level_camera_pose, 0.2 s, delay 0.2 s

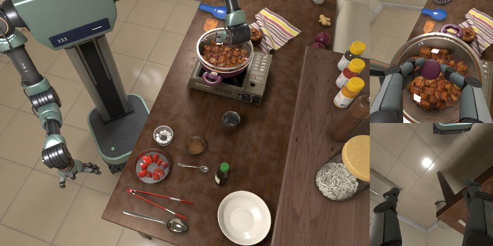R -457 1107 376, 0 100 0, 90 0 44, 126, tips 0 -75 146, 12 74 147, -12 74 147. L 159 929 952, -7 75 66, 99 13 -4, 28, tips 0 24 144, 12 -20 147, -12 -23 145. Camera 1938, -2 87 49, 100 3 0
R386777344500600500590500544126t500500500i500500500m500500500 L540732488493575566599513496028t500500500i500500500m500500500

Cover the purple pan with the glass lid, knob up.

L540734488493575566599513496013t500470486i500526489m500524490
